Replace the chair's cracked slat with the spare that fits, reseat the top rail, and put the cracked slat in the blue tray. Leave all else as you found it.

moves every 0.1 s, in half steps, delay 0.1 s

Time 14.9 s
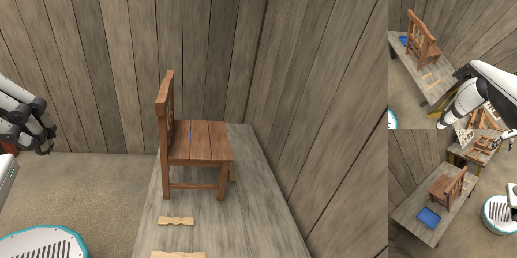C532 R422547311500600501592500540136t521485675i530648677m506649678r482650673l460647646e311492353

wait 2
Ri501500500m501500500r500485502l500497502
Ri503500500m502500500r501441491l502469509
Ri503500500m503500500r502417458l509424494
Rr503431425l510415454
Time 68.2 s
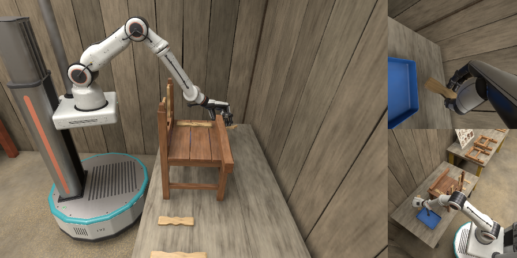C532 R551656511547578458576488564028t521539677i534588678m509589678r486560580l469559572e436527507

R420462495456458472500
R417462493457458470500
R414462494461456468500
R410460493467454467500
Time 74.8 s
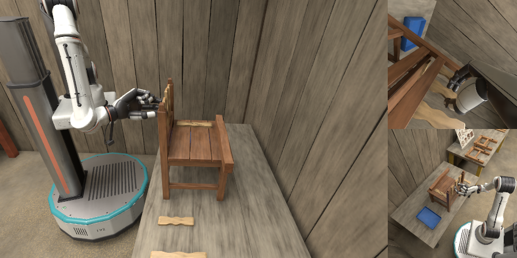C532 R471596440600498500500497600028t521539677i534588678m509589678r486561580l469560572e385505456

R499510502
R499510502
R499510502
R499510502
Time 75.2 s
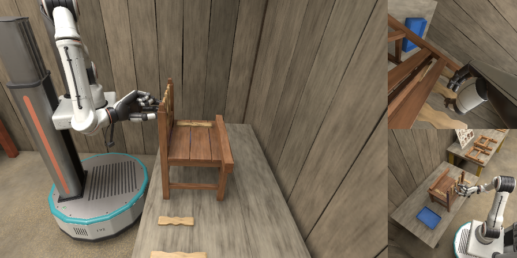C532 R471598441600498500500497600028t521539677i534588678m509589678r486561580l469560572e385506454

R499496502
Rt502514497i500494499m499493497
Rt501507499i500498500m499498500r499500501l501499501
Rt500503499l501499502
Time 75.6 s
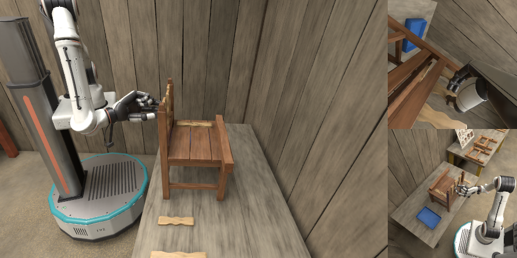C532 R470598441600498500500497600014t522549675i533582676m509586677r486561580l469560572e385506454

R507500500t500504499m500498499r500500502
Rt500505499i500499500
R500498503t501506498
Rt501507498i500498499m500497498r500500499
Rt501508498i499497499l500500499
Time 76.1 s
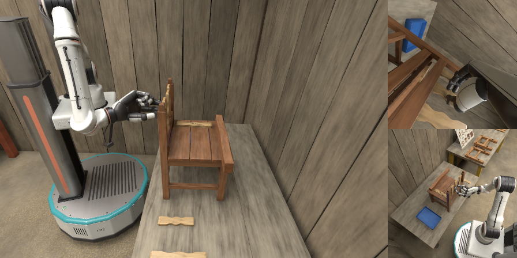C532 R470598441600499500500497600014t522549675i533582677m509586677r486560582l469559574e385505454

R502500501m500496499r500501498
R499500502
Rl501501499
Rm500496498
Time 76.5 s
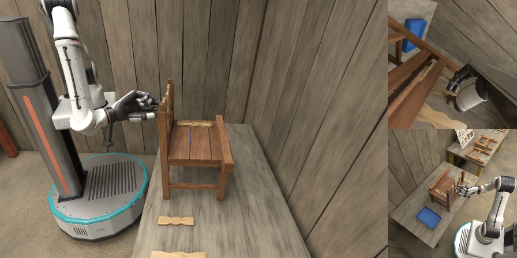C532 R470598441600498500500497600013t522550675i533581676m509586677r486561580l469559573e385505454

Rr499500499
R502498501
R499498502
R499500502
hold
Rr501500499l499500500
Rt501507498i500499500r501500500
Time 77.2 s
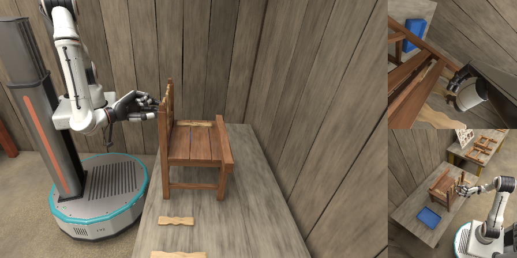C532 R470598441600498500500497600013t522550675i532581676m509586677r486561579l468560572e385505454

Rt500501499i500504500m500500499r501499502l500499502
Rt500493500i501510501m500506500r500495507l501498506
Rt499488502i501513502m500508501r499499509l502496511
Ri501510502m500508502r499499507
Rt500494501m500504501r500500504l501499505
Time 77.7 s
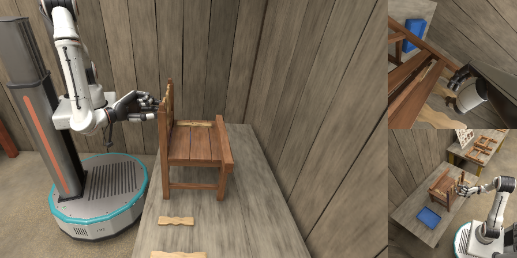C532 R470598441600499500500497600030t521541676i533592678m509593677r486558587l469556581e385505454

Ri500502500r500500503l501500502
Rr500500503
Rr500500503
hold
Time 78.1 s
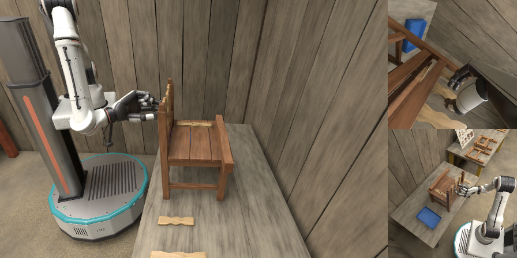C532 R470598441600499500500497600036t521538676i534595678m509595678r486558592l470556584e385505454

Rr500499502
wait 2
R504484498497500500500t500499500i500501500m500501500
R506466495496502502500
R502452497496502502500
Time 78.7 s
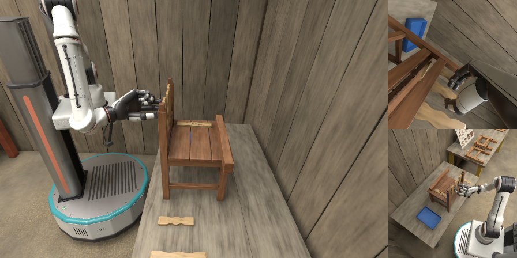C532 R471596440600499500500498600037t521538676i534596678m509596678r486557594l470556584e384505455

R500446500
R503444500498500499500
R507450500498500499500
R513468502
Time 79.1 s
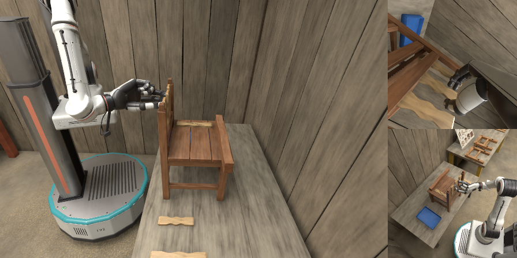C532 R471584439600500499501500600038t521537676i534596678m509596678r486557594l470556584e380499464

R519486501
R514496500
R504500501
hold
